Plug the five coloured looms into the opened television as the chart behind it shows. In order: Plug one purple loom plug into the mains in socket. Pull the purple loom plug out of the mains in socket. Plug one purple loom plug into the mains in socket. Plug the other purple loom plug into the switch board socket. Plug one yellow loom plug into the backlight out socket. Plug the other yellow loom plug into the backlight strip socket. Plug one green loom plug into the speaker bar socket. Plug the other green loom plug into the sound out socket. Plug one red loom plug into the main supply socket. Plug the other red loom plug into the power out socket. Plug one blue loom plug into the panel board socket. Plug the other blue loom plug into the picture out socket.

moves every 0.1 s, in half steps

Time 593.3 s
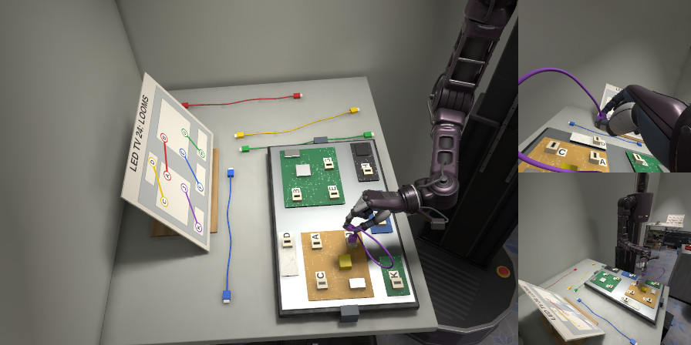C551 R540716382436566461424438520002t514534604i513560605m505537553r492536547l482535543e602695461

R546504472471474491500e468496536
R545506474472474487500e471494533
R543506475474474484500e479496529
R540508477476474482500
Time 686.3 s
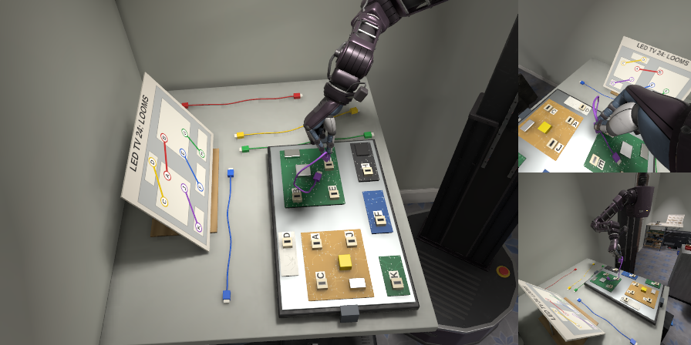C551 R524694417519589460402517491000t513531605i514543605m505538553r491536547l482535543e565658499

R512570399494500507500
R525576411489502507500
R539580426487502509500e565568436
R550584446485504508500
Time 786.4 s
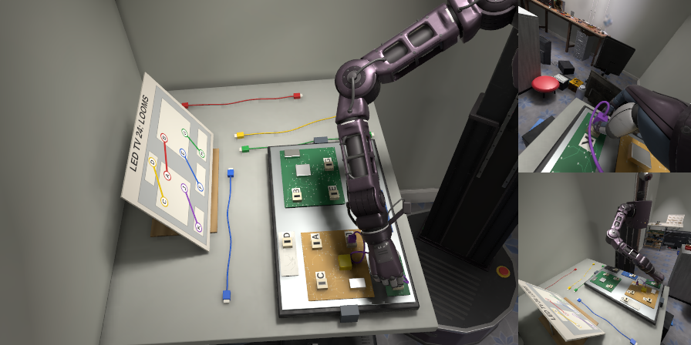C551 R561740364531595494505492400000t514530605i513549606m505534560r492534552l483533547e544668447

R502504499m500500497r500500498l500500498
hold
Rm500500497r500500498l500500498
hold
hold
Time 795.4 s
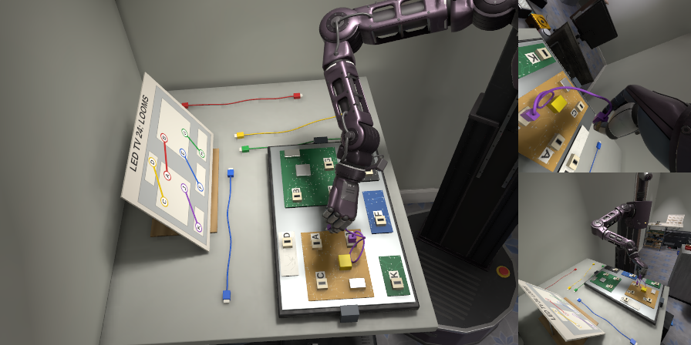C551 R524717388457590493499492400001t514530604i513550606m505537553r492536547l481535543e538654476

R438526588502518528500
R446538582502514528500
R452552575505506531500
R467564555508496530500
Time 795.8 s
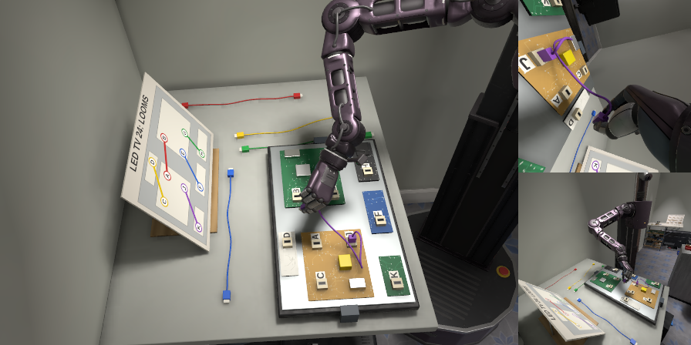C551 R511724405439579500492493401001t514530604i513550606m505537553r492536547l481535543e540654486

R481574536510488528500
R492574520510484524500e512540487
R497568510509486517500
R497556503505490510500
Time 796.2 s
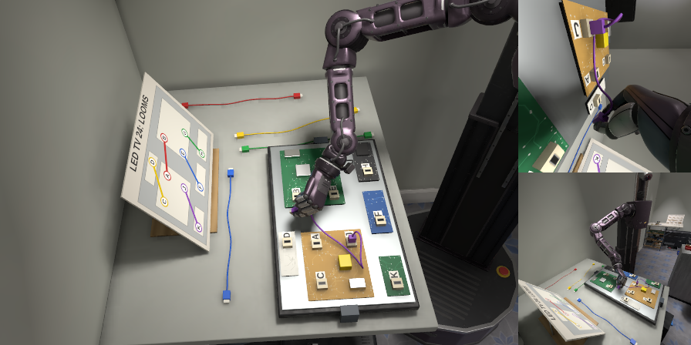C551 R508738411427568498502499400001t514530604i513550606m505537553r492536547l481535543e543662484

R496546501
R494530500
R496522499502500501500
R497512497
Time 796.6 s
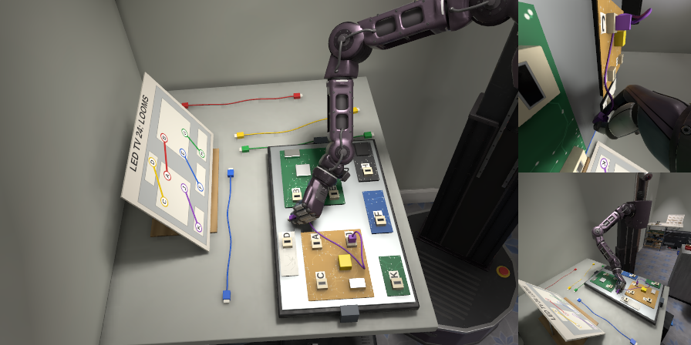C551 R506746411426567497504500400001t514530604i513550606m505537553r492536547l481535543e545667482

hold
R500502500
hold
hold
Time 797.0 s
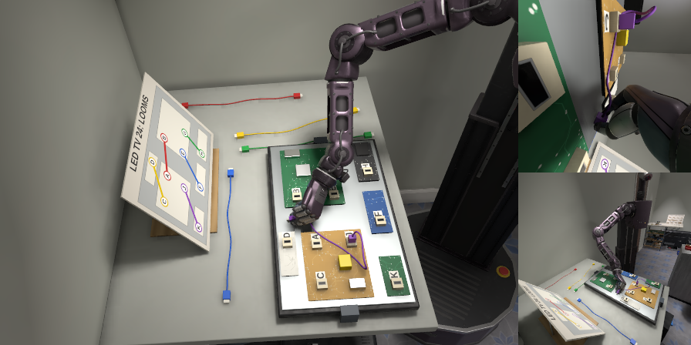C551 R506746411426567497504500400001t513530604i513549606m505537553r492536547l481535543e545668481

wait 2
Rt500506498i501494498
Rt501500500i500499500
Rt500498500i500502500
Rt500496500i499504500
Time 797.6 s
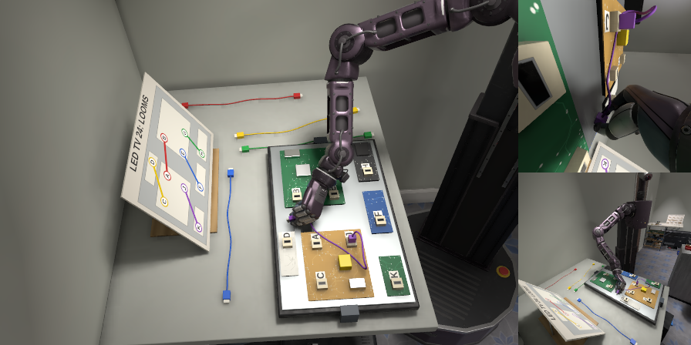C551 R506747411426567498504501400003t513528605i513551606m505537553r492536547l481535543e545668481

Rt500494500i500506500m500500502r500500501l500500501
Rt500494500i500505500m500499504r500497503l501498504
Rt500496500r500498505l500499503
Rt500499500m500500506r500499503l501498504
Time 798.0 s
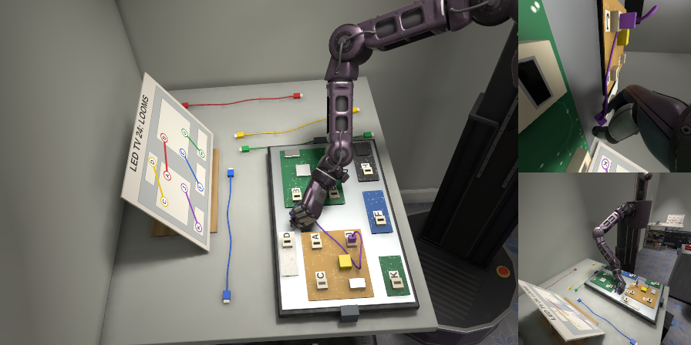C551 R506747411426567498504501400012t513522605i513556606m505536556r492534550l482534546e545668481

Rr500500502l500500502
Rm500500504r500500502
Rm500500502l500500501
Rm500500502r500500502l500500501
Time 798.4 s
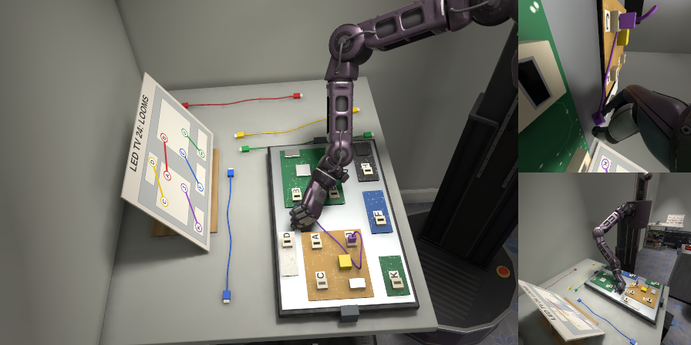C551 R506747411426567498504501400012t513523605i513557606m505536561r492534553l482534548e545668481

R504498499r500500502l500500501
R509500498l500500501
R515500500r500500502
R519500499l501499501
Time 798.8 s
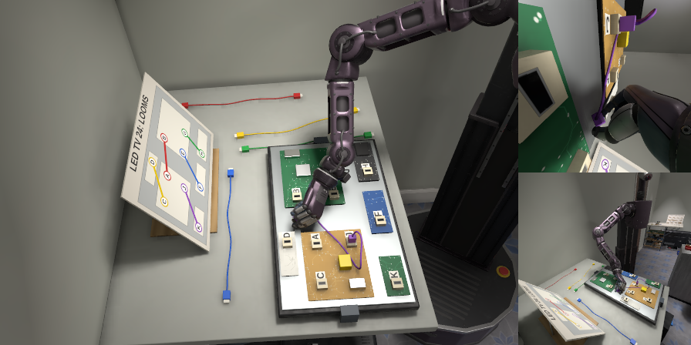C551 R507747411426567498504501400012t513523605i513557606m505537562r492534555l481534549e545668481

R519500499l501499501
R517500499
R511500499
hold
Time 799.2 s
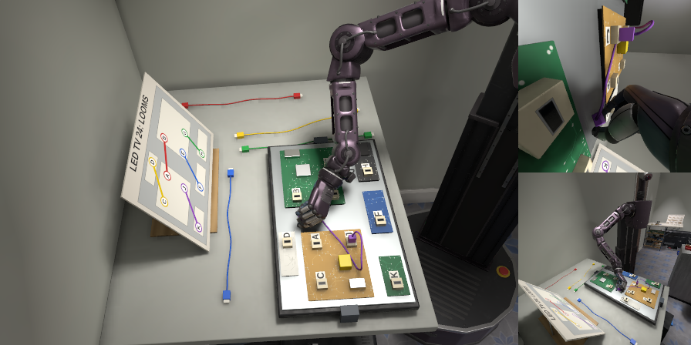C551 R510747411426567498504501400012t513522605i513557606m505537562r492534556l482533550e545668482

hold
hold
hold
hold
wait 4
